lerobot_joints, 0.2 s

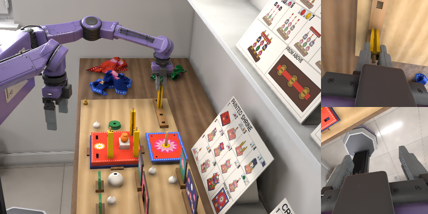R joints 151 67 56 119 -17 -124 91, 390 -277 341, 0 0 -100, 0 -100 0, 94. L joints 101 38 61 47 -39 -96 -41, 645 402 140, 0 0 -100, -96 -26 0, 19. Torso joints 769. Base. Camera 798 -1315 1012, -7 87 -50, 99 12 6
{"right_j1.pos": 151.1, "right_j2.pos": 66.6, "right_j3.pos": 55.7, "right_j4.pos": 118.8, "right_j5.pos": -16.6, "right_j6.pos": -124.3, "right_j7.pos": 91.2, "right_grip.pos": 100, "left_j1.pos": 101.0, "left_j2.pos": 38.2, "left_j3.pos": 61.0, "left_j4.pos": 47.4, "left_j5.pos": -39.3, "left_j6.pos": -95.8, "left_j7.pos": -40.7, "left_grip.pos": 20, "t1.pos": 768.7, "forward.pos": 0.0, "left.pos": 0.0, "turn_left.pos": 0.0}

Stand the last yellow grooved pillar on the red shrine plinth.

{"right_j1.pos": 151.1, "right_j2.pos": 66.7, "right_j3.pos": 55.7, "right_j4.pos": 118.9, "right_j5.pos": -16.6, "right_j6.pos": -124.4, "right_j7.pos": 91.2, "right_grip.pos": 100, "left_j1.pos": 102.9, "left_j2.pos": 38.2, "left_j3.pos": 60.9, "left_j4.pos": 47.7, "left_j5.pos": -38.2, "left_j6.pos": -98.1, "left_j7.pos": -39.5, "left_grip.pos": 0, "t1.pos": 768.8, "forward.pos": 0.0, "left.pos": 0.0, "turn_left.pos": 0.0}
